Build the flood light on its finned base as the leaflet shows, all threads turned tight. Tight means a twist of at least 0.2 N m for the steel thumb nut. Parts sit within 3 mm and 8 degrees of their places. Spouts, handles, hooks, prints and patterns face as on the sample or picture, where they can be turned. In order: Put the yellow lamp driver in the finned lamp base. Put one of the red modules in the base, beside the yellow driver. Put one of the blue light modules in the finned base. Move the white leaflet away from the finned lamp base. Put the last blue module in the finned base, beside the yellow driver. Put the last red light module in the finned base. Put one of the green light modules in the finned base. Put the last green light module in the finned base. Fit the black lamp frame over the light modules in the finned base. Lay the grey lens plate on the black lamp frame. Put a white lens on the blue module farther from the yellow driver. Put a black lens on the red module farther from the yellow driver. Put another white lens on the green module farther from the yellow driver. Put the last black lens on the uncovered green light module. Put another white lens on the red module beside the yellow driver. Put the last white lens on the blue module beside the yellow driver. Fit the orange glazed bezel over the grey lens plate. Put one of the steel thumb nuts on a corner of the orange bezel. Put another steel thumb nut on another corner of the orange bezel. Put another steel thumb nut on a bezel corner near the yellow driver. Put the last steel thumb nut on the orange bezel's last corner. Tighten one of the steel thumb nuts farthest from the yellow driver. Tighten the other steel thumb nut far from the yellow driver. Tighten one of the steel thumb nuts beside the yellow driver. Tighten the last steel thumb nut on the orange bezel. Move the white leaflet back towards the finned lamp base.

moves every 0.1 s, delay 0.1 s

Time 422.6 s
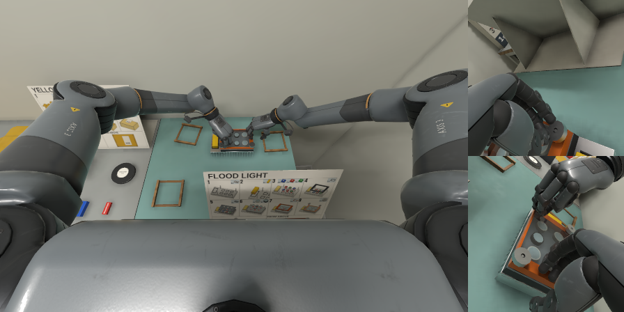C562 R526652357498600501401498516032t517523623i526572625m506571625r487540567e593549304 L486651346505600497425505565000t509457619i525439625m506447624r486457556e421559311 E500562

R500511500 Lt510480491i498519493m500514492
Ri500503501 Lt507490496i499512495m500505495r500501502
R501511499 Lt503508502i500497499m500489500r500501505
Lt507522504i501491499m500482501r500503508
Lt508525504i501488499m500486500r500501506
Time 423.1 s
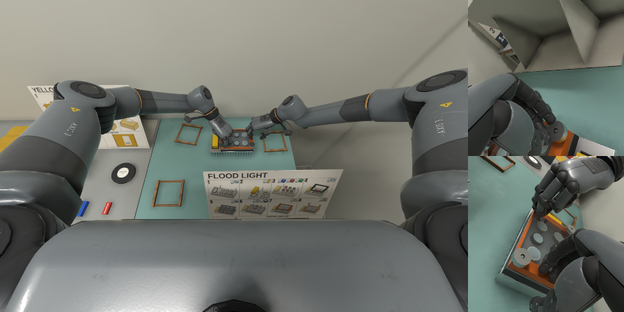C562 R526652357498600501401498515032t517523623i526571625m506571625r487540567e593549304 L486651346505600497425505565000t510457619i525439625m506445624r487458558e421560311 E500562

Lt508526504i501489500m500488501r500501505
L499504501t506519502i500495500r500500503
Lt501503500m500497500
R503511499 L501500502499500500500t499496500i500501500
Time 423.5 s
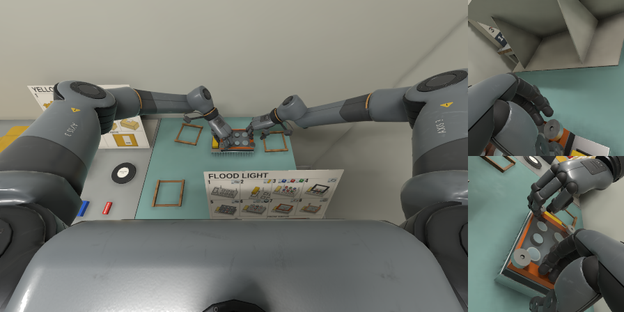C562 R526652357498600501401498516031t517523623i526570624m506571625r487540567e594549304 L486652346504600497424505565040t518483624i526427625m506428625r487459566e421560310 E500562

Lt498493500i500501500
L501501502
Rm500499500
hold
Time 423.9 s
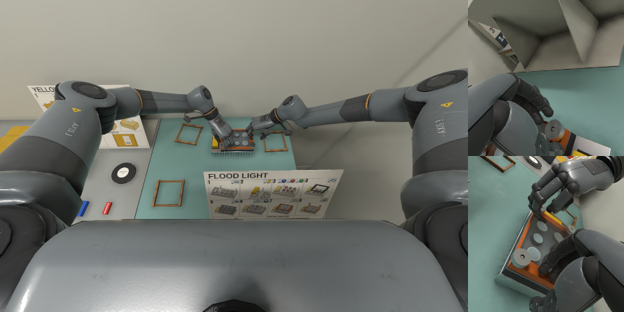C562 R526652357498600501401498515031t517523623i526570624m506571625r487540567e593549304 L486652346504600496424506565035t517479624i526428625m506428624r487459566e421560310 E500562

Ri500506502 L499498502
L496487502
L494479502500500501500
L495485501
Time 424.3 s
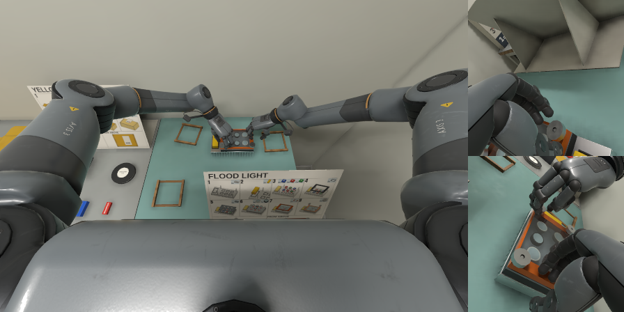C562 R526652357498600500401498515031t517523623i526570625m506570625r487540567e593549304 L485649346504600496424506565035t517479624i526428625m506428624r487459566e420558310 E500562

Rm500501500 L498496501500500500500
hold
Ri500505501
R501512500
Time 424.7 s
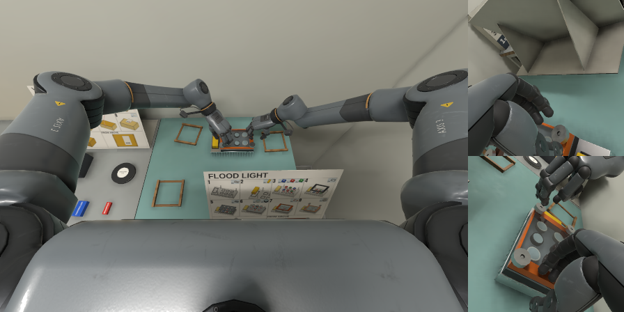C562 R526652357498600500401498516032t517523623i526571625m506571625r487540567e594549304 L484645346503600497424505565035t517479624i526428625m506428624r487459566e418555310 E500562

hold
hold
Ri501506500 L500501502499491500500
L500501502499481501500
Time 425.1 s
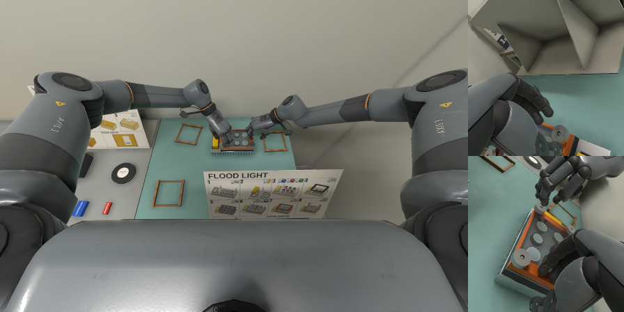C562 R526652357498600500401498515031t517523623i526570625m506571625r487540567e593549304 L484645346503600497423505564035t517479624i526428625m506428624r487459566e418555310 E500562

L499501501500473501500
L500500501500467501500
R503511499i501506502 L501499501499464501500
Rm500500501 L501500501499463500500
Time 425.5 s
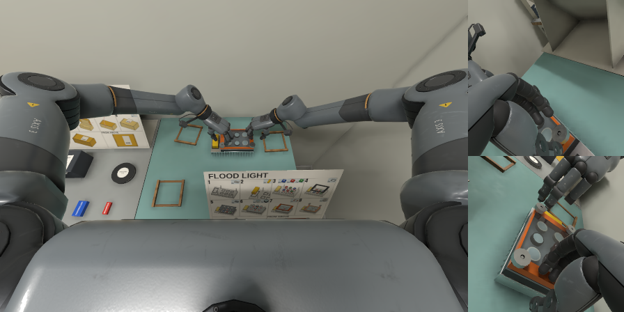C562 R526652357498600501401498515031t517523623i526570624m506570624r487540567e593550304 L484645346502600498403503525035t517479624i526428625m506428624r487459566e409552306 E500562

Ri501507502 L501501501500463500500
L501500502500463501500
L501500502500463501500
Ri501507502 L502500501500463500500
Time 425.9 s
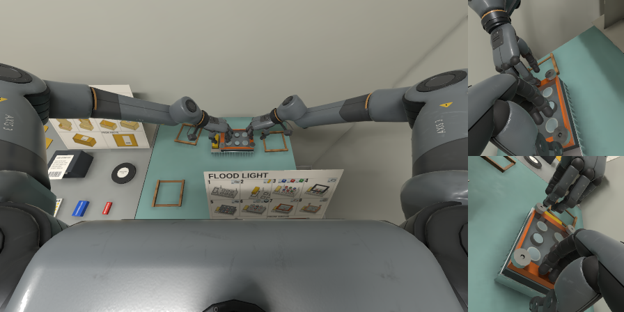C562 R526652357498600501401498515031t517523623i526570624m506571624r487540567e594549304 L484645346501600498405501470035t517479624i526428625m506428624r487459566e402545303 E500562

L502500501500463500500
L501500502501465500500e535463514
L499501503501472501500e525479509
L498502502500480501500
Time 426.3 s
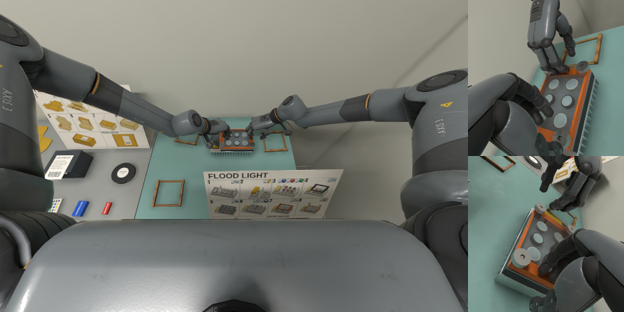C562 R526652357498600501401498515032t517523623i526571625m506571625r487540567e593549304 L485644345502600500433501426035t517479624i526428625m506428624r487459566e412529308 E500562

L498502502500489501500
hold
hold
L500501502
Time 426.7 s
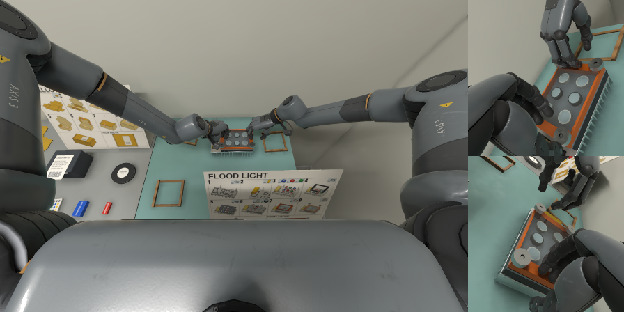C562 R526652357498600500401498515031t517523623i526571625m506570625r487540567e593550304 L484644345501600500445500417035t517479624i526428625m506428624r487459566e416527309 E500562

L500502502
L501507502502501499500e492512499
L501513502503501499500e486525498
L499516501502500499500e483530496
L499516501502500499500e486526496
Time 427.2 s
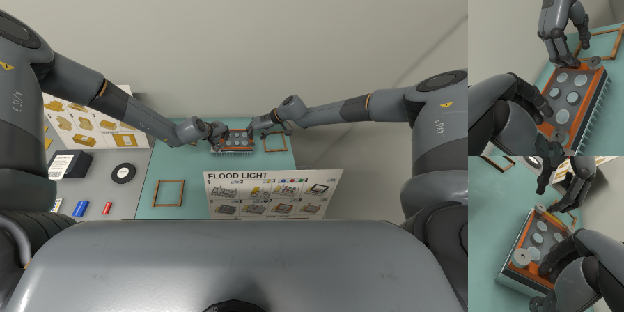C562 R526652357498600501401498515031t517523623i526571625m506570625r487540567e593549304 L485647345501600503444503417035t517479624i526428625m506428624r487459566e413532309 E500562

Rm500501500 L500513502e491520497
L501510502
L500506502
hold
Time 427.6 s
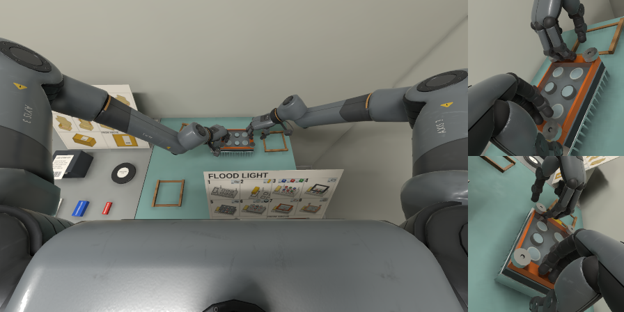C562 R526652357498600500401498515032t517523623i526570625m506571625r487540567e593549304 L485652345502600505444505418035t517479624i526428625m506428624r487459566e410540307 E500562

hold
Lt500497500i500502500m500502500
L500501501t500495500i500505500m500505500
Le494505497
L500501501t500495500i500505500m500505500
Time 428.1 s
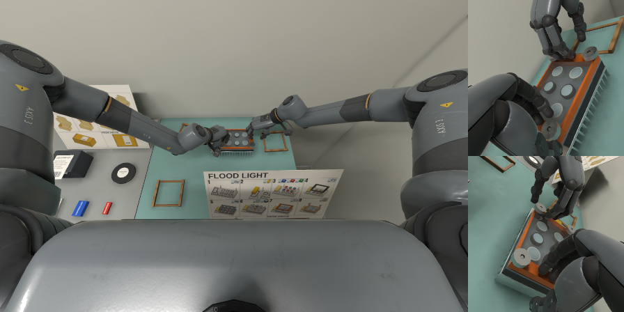C562 R526652357498600500401498515032t517523623i526570625m506571625r487540567e593549304 L485652345502600505444505418031t517477624i526429625m506430624r487459566e409541307 E500562

Lt500496500i500505500m500505500
L501501502t500496500i500505500m500505500
Lt500500499i500500499m500505500
Ri501507502 Lt500494498i500503499m500502499
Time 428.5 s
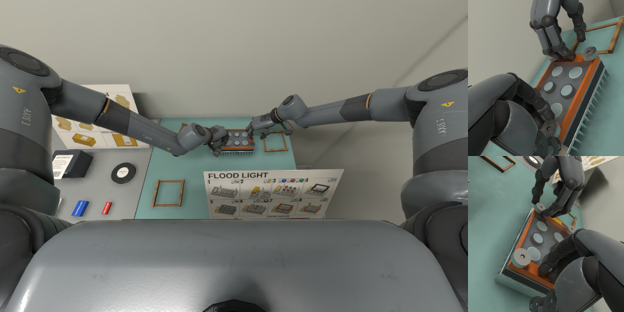C562 R526652357498600500401498515032t517523623i526570625m506571625r487540567e594549304 L485652345502600505444505418021t517473624i525434625m506435625r487459566e408542307 E500562

Lt502481495i499508498m500506497r500500498
Lt503475492i499512497m500509495r500500497
L500501501500501500500
L500501502500508500500m500510496r500500497
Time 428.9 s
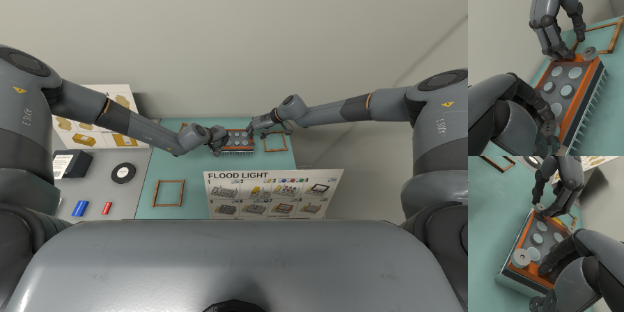C562 R526651357498600500401498515032t517523623i526570625m506571625r487540567e594549304 L485652345502600505444505418018t516470623i525435625m506437624r487459564e408542307 E500562

Ri501508501 L501501502499515500500i499512497r500500497
R502511499 L501501502499518500500
L501501502500519500500i499512496r500500497
L501501501500519500500t503476491i499514495m500510496
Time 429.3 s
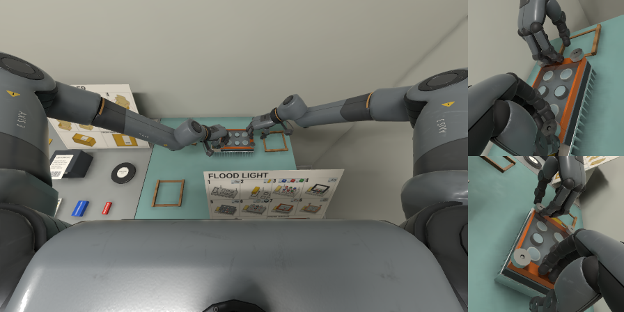C562 R526651357498600500401498515032t517523623i526570625m506571625r487540567e594549304 L485652345503600504427505432017t517470623i525435625m506438624r487459561e405543305 E500562

R503511499 L501501501499518500500t503473490i499516495m500510496r500499497
L501501501499518500500t503470488i499518494m500511495
Ri501508501 L501501500499519500500m500510495r500499498
L501501500500519500500t502471488i498519493m500509496r500499498
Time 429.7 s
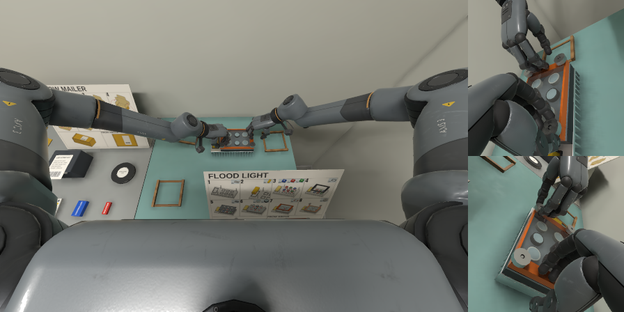C562 R526651357498600500401498515032t517523623i526571625m506571625r487540567e594549304 L484652345504600503412505454015t518469623i525434625m506441623r487458558e402547302 E500562

L501501500500519500500
L501501499499514500500
Rm500499500 L500501501500497500500
Lt499472488i498522492m500507496
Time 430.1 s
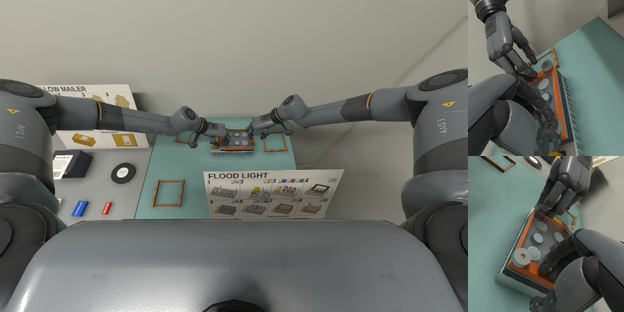C562 R526652357498600500401498515032t517523623i526571625m506571625r487540567e594549304 L484652346505600502404505472015t520468623i525433625m506442623r486458556e401552301 E500562

hold
hold
Ri501506501
L501500501500502500500
Ri500505501 L501500501500507500500
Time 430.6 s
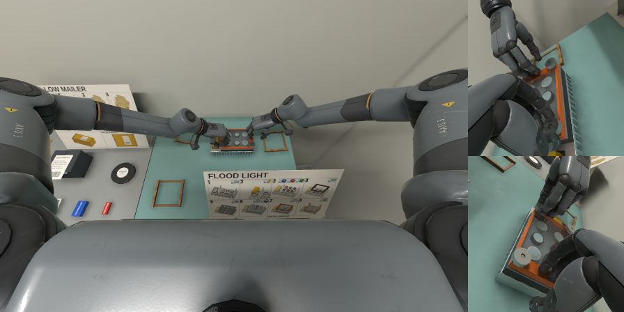C562 R526652357498600500401498515032t517523623i526572625m506570625r487540567e594549304 L484652346505600503406505466015t519468623i525433625m506441623r486458556e400551301 E500562

L500501502500511500500
Rm500501500 L500501502500509500500
hold
hold
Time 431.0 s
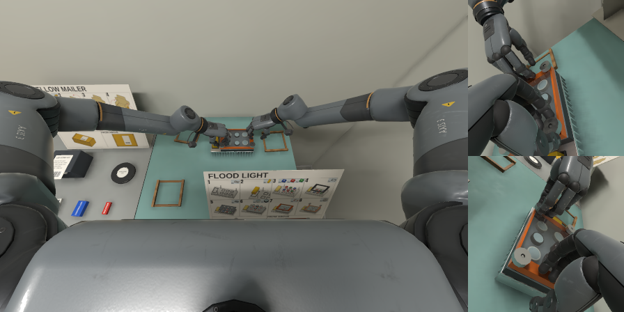C562 R526652357498600500401498515032t517523623i526572624m506570625r487540567e594549304 L484652346505600503403506477015t519468623i525432625m506441623r486458556e400553301 E500562

Lt498479492i499517495m500505498
Ri500504502 Lt499493498i500506499m500502499
L500500501t500501500i500499500m500499500
Lt500501500i500499500m500499500
R502512499 Lt500502500i500499500m500498500
Lt500502500i500498500m500498500
Lm500498500
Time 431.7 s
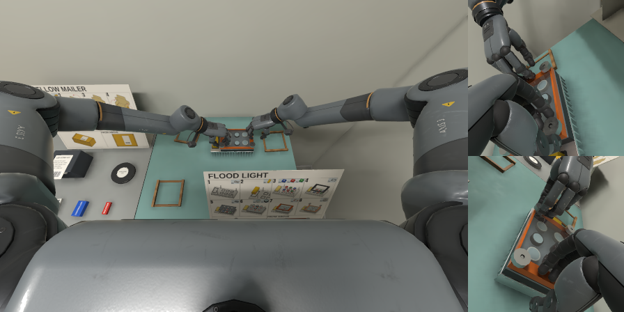C562 R526651357498600500401498515032t517523623i526570625m506571625r487540567e594549304 L484652346505600503403506477020t519471623i526429625m506439623r486458556e400553301 E500562

hold
Li500501500
Ri501506501 Li500503500m500499499
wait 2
R502498499t500495500i501512500m500505500 L500493502t499506500i500496499m500492500r500501503
R506484499t500493500i501514500m500507500 L500486502499497500500t499507500m500491501r500502506
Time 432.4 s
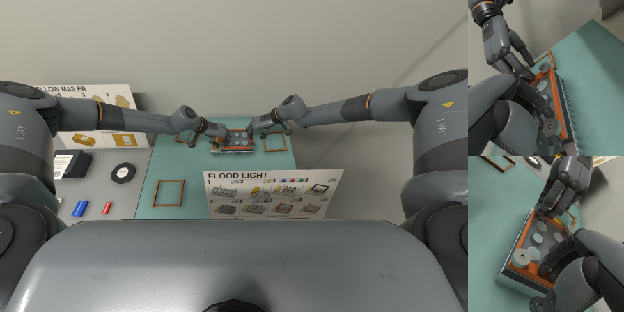C562 R526651357498600500401498515032t517523623i526572625m506571625r487540567e594549304 L484651346505600503403505478022t519472623i526430626m506436622r486458556e400552301 E500562

R524474501500500498500i501508499 L500485502498481500500t498506500m500492502r500503507
R546472499500500498500i500499499 L502488499497466499500i500499500r500501506
R559477497500501498500i500495500 L502490497498465499500r500500505
R564484498 L502490497497470500500t499501500i500501500
